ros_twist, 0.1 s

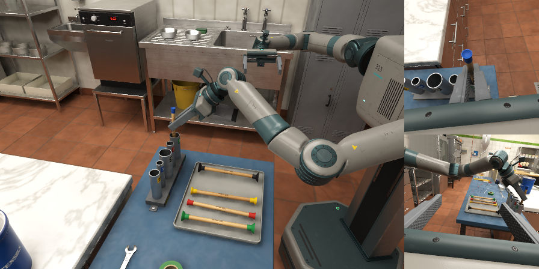R 469 -274 1111, 25 96 -10, 97 -26 -3, 128. L 848 -36 1022, 71 -18 -68, -25 -97 0, 10. Camera 845 756 1534, -10 -81 -57, -99 12 0

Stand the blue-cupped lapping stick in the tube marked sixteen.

right_twist: {linear: {x: 0.000, y: 0.000, z: 0.000}, angular: {x: 0.00, y: 0.00, z: 0.00}}
right_gripper: {position: 0.128}
left_twist: {linear: {x: 0.001, y: -0.002, z: 0.020}, angular: {x: 0.00, y: 0.00, z: 0.00}}
left_gripper: {position: 0.000}
